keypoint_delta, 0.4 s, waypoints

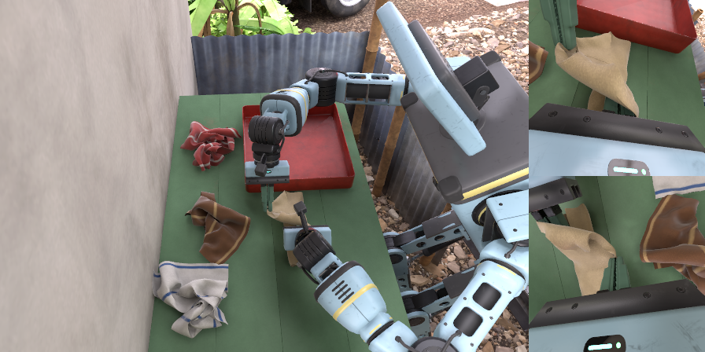R 8 900 723, 2 89 -45, -100 -1 -6, 2. L 98 930 679, -5 62 78, 100 0 6, 2. Base. Camera 974, 0 73 68, 100 0 0

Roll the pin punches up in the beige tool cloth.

R504477501494501499503501500 L501505495496491506505492507 B500500500
